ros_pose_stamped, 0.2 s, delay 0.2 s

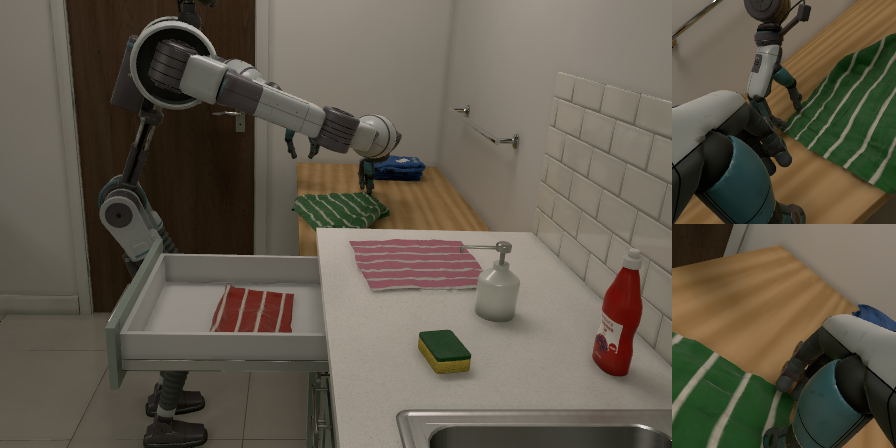R 749 183 841, 0 2 -100, 0 100 2, 42, tips 21 27 153, 30 89 154, 6 89 154. L 517 297 948, 10 -4 -99, -91 40 -11, 45, tips 21 -25 153, 30 -90 155, 6 -91 154. Base. Camera 31 -2035 1503, 25 91 -33, 97 -25 5
right_pose: {position: {x: 0.7489, y: 0.1832, z: 0.8409}, orientation: {x: -0.002, y: -1.000, z: -0.012, w: 0.002}}
right_gripper: {position: 0.0420}
right_thumb: {thumb_x: 0.0214, thumb_y: 0.0265, thumb_z: 0.1533}
right_index: {index_x: 0.0301, index_y: 0.0889, index_z: 0.1545}
right_middle: {middle_x: 0.0057, middle_y: 0.0889, middle_z: 0.1545}
left_pose: {position: {x: 0.5174, y: 0.2967, z: 0.9476}, orientation: {x: -0.548, y: 0.835, z: -0.045, w: 0.031}}
left_gripper: {position: 0.0452}
left_thumb: {thumb_x: 0.0214, thumb_y: -0.0250, thumb_z: 0.1531}
left_index: {index_x: 0.0300, index_y: -0.0903, index_z: 0.1548}
left_middle: {middle_x: 0.0059, middle_y: -0.0909, middle_z: 0.1544}
base: {forward: 0.0000, left: 0.0000, turn_left: 0.000}

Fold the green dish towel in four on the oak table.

right_pose: {position: {x: 0.7481, y: 0.1827, z: 0.8244}, orientation: {x: -0.002, y: -1.000, z: -0.013, w: 0.001}}
right_gripper: {position: 0.0414}
right_thumb: {thumb_x: 0.0214, thumb_y: 0.0266, thumb_z: 0.1533}
right_middle: {middle_x: 0.0057, middle_y: 0.0885, middle_z: 0.1543}
left_pose: {position: {x: 0.5175, y: 0.2966, z: 0.9480}, orientation: {x: -0.548, y: 0.835, z: -0.046, w: 0.032}}
left_gripper: {position: 0.0454}
left_thumb: {thumb_x: 0.0215, thumb_y: -0.0250, thumb_z: 0.1531}
left_index: {index_x: 0.0300, index_y: -0.0904, index_z: 0.1548}
left_middle: {middle_x: 0.0059, middle_y: -0.0911, middle_z: 0.1543}
base: {forward: 0.0001, left: 0.0000, turn_left: 0.000}
